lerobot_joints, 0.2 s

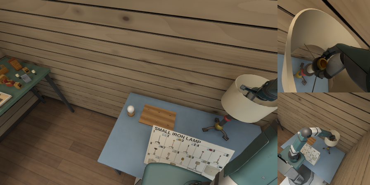R joints 25 26 105 14 1, 591 -229 1101, -3 3 -100, 90 -43 -4, 47, tips 16 15 124, 24 76 125, 6 76 126. Torso joints 742. Base. Camera 12 197 1693, 60 20 -78, 32 -95 0
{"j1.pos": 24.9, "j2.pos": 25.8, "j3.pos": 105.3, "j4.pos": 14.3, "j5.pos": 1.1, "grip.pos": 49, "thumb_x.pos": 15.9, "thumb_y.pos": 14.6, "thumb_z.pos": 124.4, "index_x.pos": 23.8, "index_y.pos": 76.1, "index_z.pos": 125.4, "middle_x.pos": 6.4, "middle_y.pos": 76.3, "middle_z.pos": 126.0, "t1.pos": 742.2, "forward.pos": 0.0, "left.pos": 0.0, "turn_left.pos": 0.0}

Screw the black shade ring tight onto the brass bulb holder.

{"j1.pos": 24.2, "j2.pos": 25.8, "j3.pos": 105.4, "j4.pos": 13.8, "j5.pos": -8.6, "grip.pos": 33, "thumb_x.pos": 16.2, "thumb_y.pos": 33.9, "thumb_z.pos": 121.3, "index_x.pos": 22.8, "index_y.pos": 66.9, "index_z.pos": 124.2, "middle_x.pos": 6.3, "middle_y.pos": 66.2, "middle_z.pos": 123.3, "t1.pos": 742.1, "forward.pos": 0.0, "left.pos": 0.0, "turn_left.pos": 0.0}
